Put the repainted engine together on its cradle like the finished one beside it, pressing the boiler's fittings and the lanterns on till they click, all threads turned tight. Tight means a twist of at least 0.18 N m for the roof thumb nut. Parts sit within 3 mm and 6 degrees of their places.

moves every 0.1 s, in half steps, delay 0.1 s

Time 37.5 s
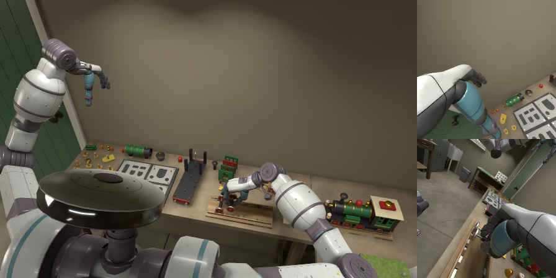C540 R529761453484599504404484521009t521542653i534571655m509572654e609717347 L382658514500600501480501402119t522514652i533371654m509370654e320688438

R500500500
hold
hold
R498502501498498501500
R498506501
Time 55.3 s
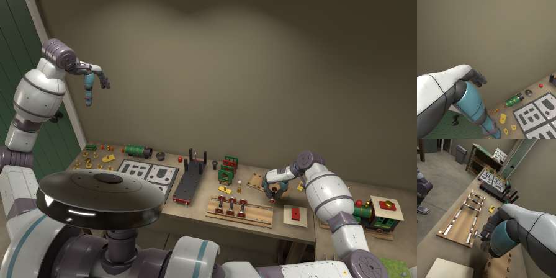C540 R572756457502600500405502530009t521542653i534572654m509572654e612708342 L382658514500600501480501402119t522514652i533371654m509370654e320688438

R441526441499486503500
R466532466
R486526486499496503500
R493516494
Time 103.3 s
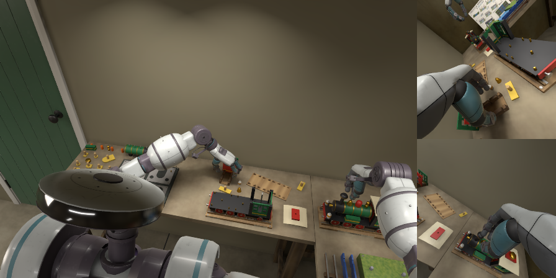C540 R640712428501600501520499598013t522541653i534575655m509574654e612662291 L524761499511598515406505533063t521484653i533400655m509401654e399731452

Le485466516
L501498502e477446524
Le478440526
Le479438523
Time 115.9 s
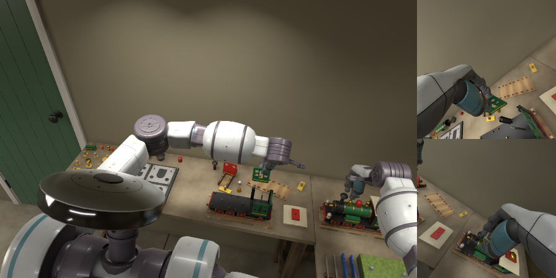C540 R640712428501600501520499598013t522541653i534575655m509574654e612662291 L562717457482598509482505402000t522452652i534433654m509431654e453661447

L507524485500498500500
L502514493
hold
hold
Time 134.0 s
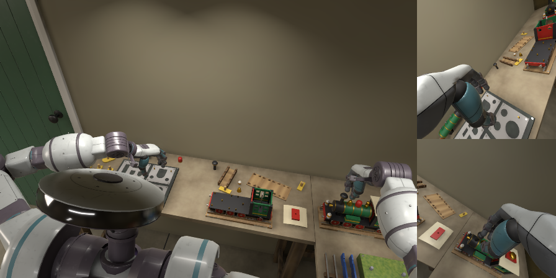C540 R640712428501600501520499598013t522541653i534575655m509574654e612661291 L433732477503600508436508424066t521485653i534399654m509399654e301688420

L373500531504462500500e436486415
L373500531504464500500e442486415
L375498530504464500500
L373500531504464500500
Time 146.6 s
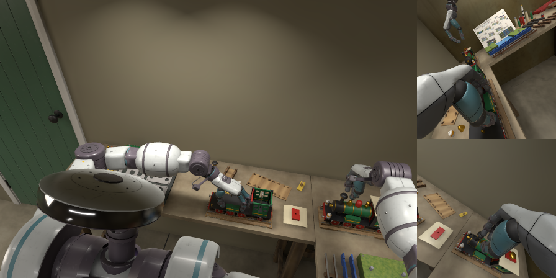C540 R640712428501600500520499598013t522541653i534575655m509574654e612662291 L527751443516599495403516519064t521484653i534399655m509400654e381703461

L409468554499468503500e404466489
L389480563499462503500e385474479
L382494566499458503500e380488470
L384498567499454503500e384490465
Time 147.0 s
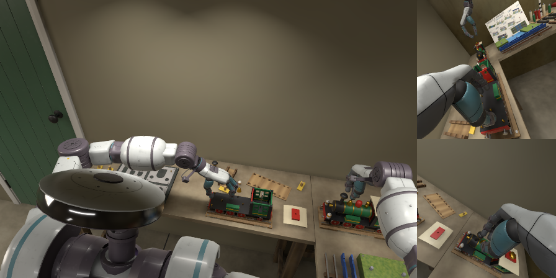C540 R640712428501600501520499598013t522541653i534575655m509574654e612661291 L509745454515599498401515496064t521484653i534399655m509400654e359698457

L384502567499450503500
L384500567501448504500
L384500565501446504500
L384500565501444502500e411496452
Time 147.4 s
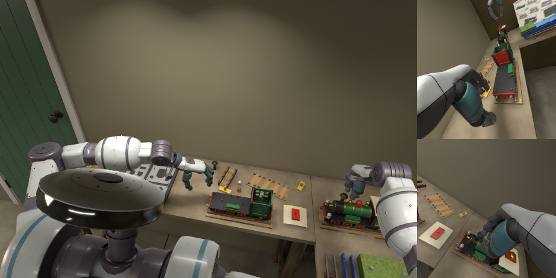C540 R640712428501600501520499598013t522541653i534575655m509574654e612661291 L485745467513599503409514462064t521484653i534399655m509400654e337698448

L384502567500442500500e417496450
L384502567500440500500e426498451
L384500567502440499500e435502452
L384502567502438499500e443502455
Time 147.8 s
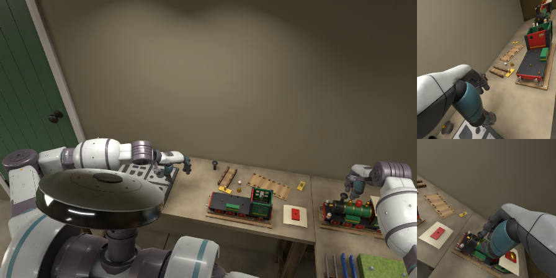C540 R640712428501600501520499598013t522541653i534575655m509574654e612662291 L461745481512599508432514428064t521484653i534399655m509400654e321697438

L384500567504436499500e452504458
L384500567503436497500e458498462
L384502567503436497500
L385504569502434495500
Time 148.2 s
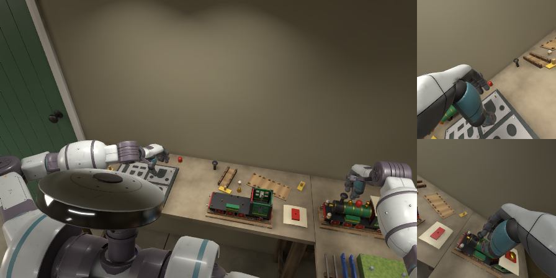C540 R640712428501600501520499598013t522541653i534575655m509574654e612662291 L437744495511598514470517406064t521484653i534399655m509400654e311697429

L385502569504434494500e478504476
L384502567504434494500e482500481
L384502567503436492500e486498486
L384504567503436492500e489502489
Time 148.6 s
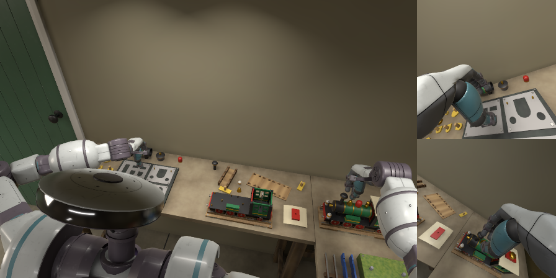C540 R640712428501600501520499598013t522541653i534575655m509574654e612662291 L413744509509597521516519403064t521484653i534399655m509400654e306698424

L383502570503438490500e495504493
L385500569505438490500e499500498
L384506567505440490500
L385502569505442490500
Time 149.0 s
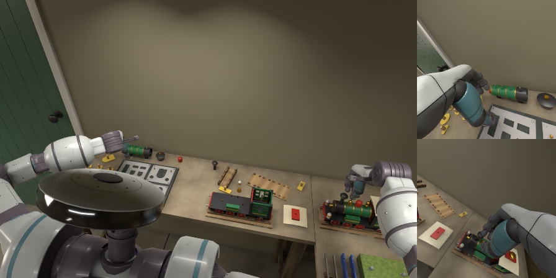C540 R640712428501600500520499598013t522541653i534575655m509574654e612662291 L389745523507596526557518420064t521484653i534399655m509400654e305698422

L387504568504444488500
L392502566504448488500e507502508
L397504562505452490500e508498510
L402502558505458490500e511500513
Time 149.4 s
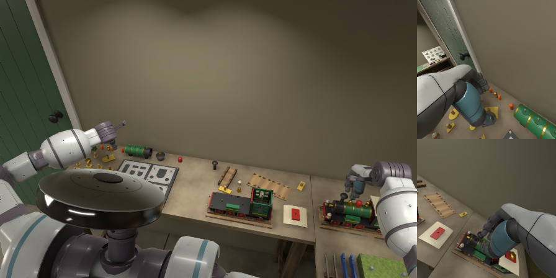C540 R640712428501600500520499598013t522541653i534575655m509574654e612662291 L366744537505595531584513447064t521484653i534399655m509400654e306698423

L406508557503460490500e513506512
L408512556503462490500e516506515
L408526556505464490500e520512518
L412544555505466490500e522518518
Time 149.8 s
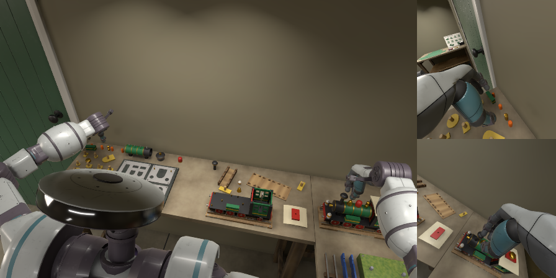C540 R640712428501600500520499598013t522541653i534575655m509574654e612662291 L346746548503594535596507473064t521484653i534399655m509400654e308700426

L429558544503472490500e524522519
L457560527502478495500e520520514
L483548513503486497500
L497530503
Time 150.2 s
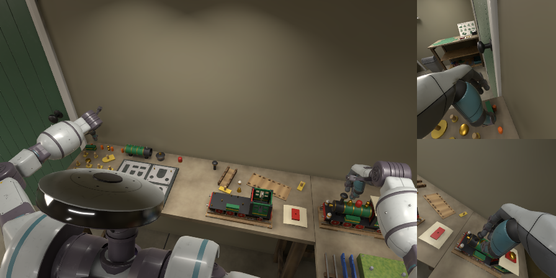C540 R640712428501600500520499598013t522541653i534575655m509574654e612662291 L332757556502593537600501491064t521484653i534399655m509400654e312703429

L501512502502498499500
hold
hold
hold
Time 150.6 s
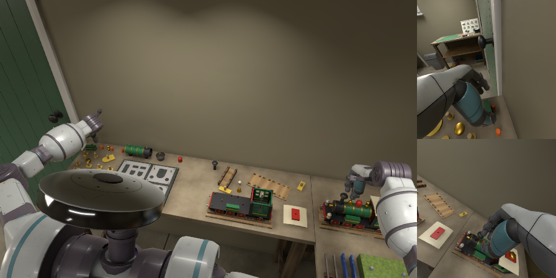C540 R640712428501600500520499598013t522541653i534575655m509574654e612662291 L332759556502592538600500493064t521484653i534399655m509400654e312704429

hold
hold
L503512497498498501500
L504524494
L502538495
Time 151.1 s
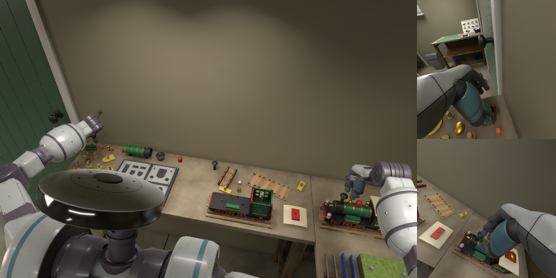C540 R640712428501600500520499598013t522541653i534575655m509574654e612662291 L333762556502593537600501494064t521484653i534399655m509400654e313705429

L499538498
L500536500
L500528500
L500520500
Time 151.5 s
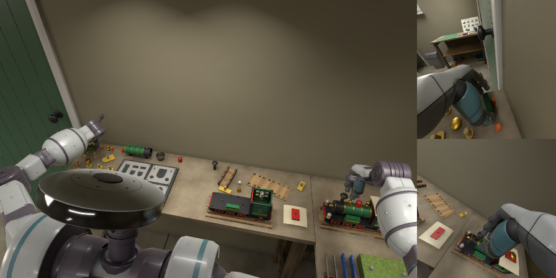C540 R640712428501600500520499598013t522541653i534575655m509574654e612662291 L333769556502593537600501494064t521484653i534399655m509400654e314708429

L500512500
hold
hold
Lt500498500i500502500m500502500
Lt500495500i500505500m500505500
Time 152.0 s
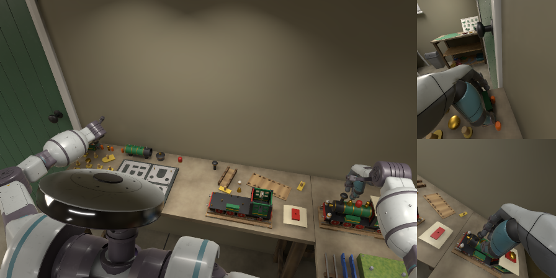C540 R640712428501600500520499598013t522541653i534575655m509574654e612662291 L333770556502593538600501494063t521484653i534400655m509401654e314709429

Lt500495500i500505500
Lt500495500i500505500m500505500
Lt500496500i500506500m500505500
Lt500501500i500506500m501500500
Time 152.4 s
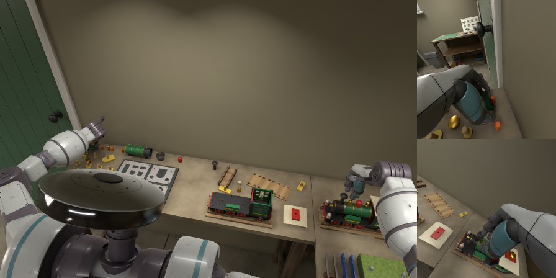C540 R640712428501600500520499598013t522541653i534575655m509574654e612662291 L333770556502593537600501494053t521479654i534406655m509406655e314709429

Lt500498500i499502500m500501500
Lt501489499i499504499m500504499
Lt501481497i499506498m499508498
Lt501480496i499508498m500509497
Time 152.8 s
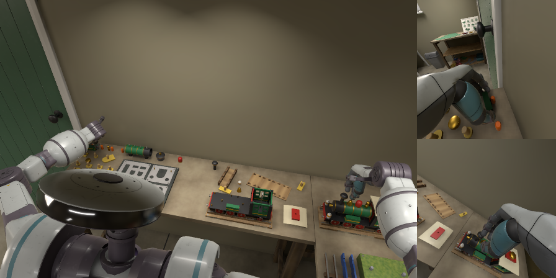C540 R640712428501600500520499598013t522541653i534575655m509574654e612662291 L333770556502593537600501494051t522478653i534407655m509407654e314709429

Lt501480496i499510498m500510497
Li499511499
hold
hold
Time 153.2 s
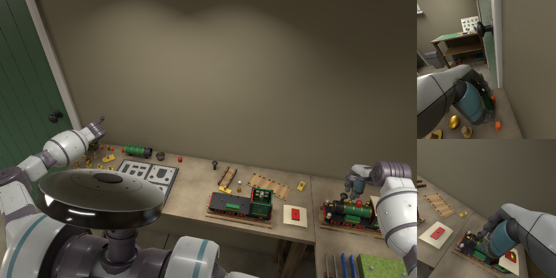C540 R640712428501600500520499598013t522541653i534575655m509574654e612662291 L333770556502593537600501494050t522477653i534408655m509407654e314709429

L500478500500502500500
L504450499499508503500e488476496
L514418492496516506500e480462493
L530402484493526511500e480460493
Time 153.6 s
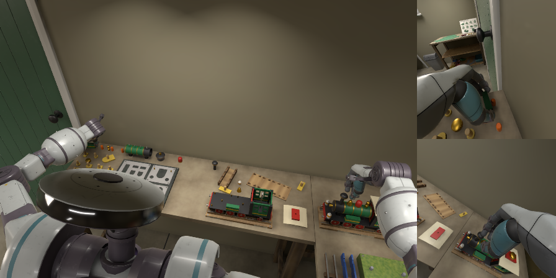C540 R640712428501600500520499598013t522541653i534575655m509574654e612662291 L334761555502593536599502489050t522478653i534408655m509407654e312705428

L555408475492532514500e481464490
L573424468492534514500e484468491
L588454461492534512500
L593472458492536512500
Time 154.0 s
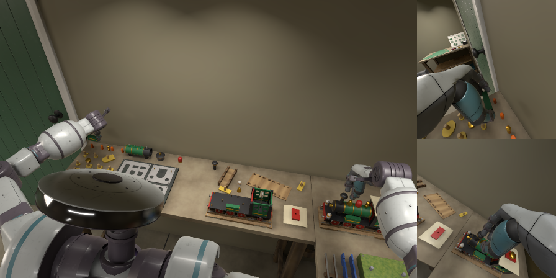C540 R640712428501600500520499598013t522541653i534575655m509574654e612662291 L348746548501595531593511466050t522478653i534408655m509407654e309699427

L601486456490540512500
L608494451488544513500e501494502
L615500448487548511500e501492504
L619500447487554511500e505492507
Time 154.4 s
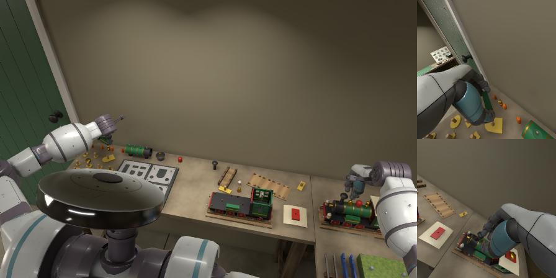C540 R640712428501600500520499598013t522541653i534575655m509574654e612662291 L369744538500597524578516439050t522478653i534408655m509407654e309698427

L623500445485558512500e507498508
L622498443485558512500e511498511
L624500445485560510500e515494516
L624502445484562508500e518494519
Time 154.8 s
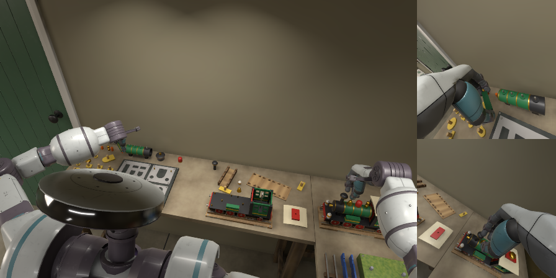C540 R640712428501600500520499598013t522541653i534575655m509574654e612662291 L394744526498599515545514412050t522478653i534408655m509407654e311697429

L624500445483564506500e524492523
L624498445482564504500
L624500445482566503500
L624500445482566503500e538496533
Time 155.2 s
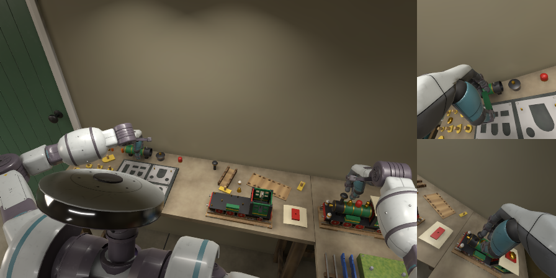C540 R640712428501600500520499598013t522541653i534575655m509574654e612662291 L419744514497600505501505400050t522478653i534408655m509407654e317696435

L624500445483566500500e543496535
L625498446482566498500e548500537
L624500445482564496500e555506539
L625498446481564494500e562506541
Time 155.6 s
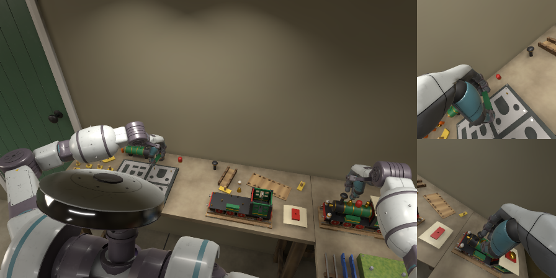C540 R640712428501600500520499598013t522541653i534575655m509574654e612662291 L444744502495600494456493410050t522478653i534408655m509407654e327696442

L624500445480562493500e571510542
L624500445481562490500e578512541
L626500444481560490500e584516541
L627500446483558489500e595520541
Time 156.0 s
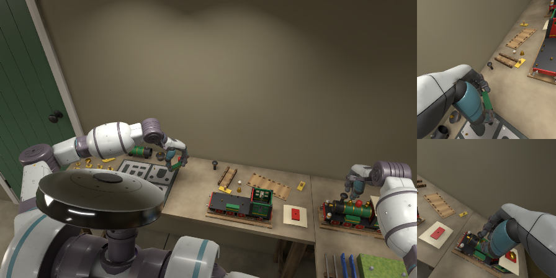C540 R640712428501600500520499598013t522541653i534575655m509574654e612662291 L469744491494599484422486439050t521478653i534408655m509407654e342698451

L627500446482556487500e604528538
L625500446482554487500e608530532
L624498445482552486500e613530528
L624502443484550487500e620532523
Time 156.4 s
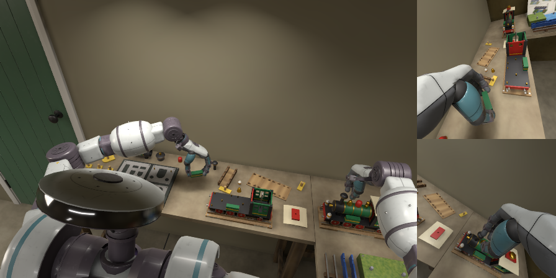C540 R640712428501600500520499598013t522541653i534575655m509574654e612662291 L494743479494597475404487475050t521478653i534408655m509407654e364703458

L624504443484546487500e626534517
L624502445486542486500e629532509
L621508446486538486500e627532501
L611516448489534487500e618532494
